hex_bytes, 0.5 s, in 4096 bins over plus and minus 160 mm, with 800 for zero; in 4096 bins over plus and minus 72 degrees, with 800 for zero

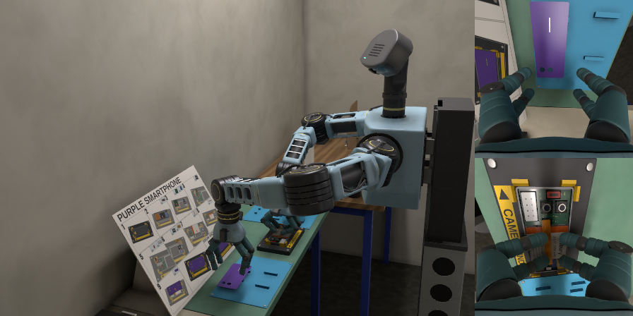R 114 690 1387, -12 99 5, -91 -13 38, 13, tips 19 -15 110, 19 14 109, -19 14 109, -19 -14 109. L -44 638 1107, 0 100 0, 94 0 -35, 63, tips 19 40 131, 19 -40 131, -19 -40 131, -19 40 131. Base. Camera 1512, -1 29 96, 100 4 0

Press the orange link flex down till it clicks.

7F97F587D7D17FC800E1B8008008008008008008008008008008008008008008008008008006D8800800800800800800800800800800800800800800800
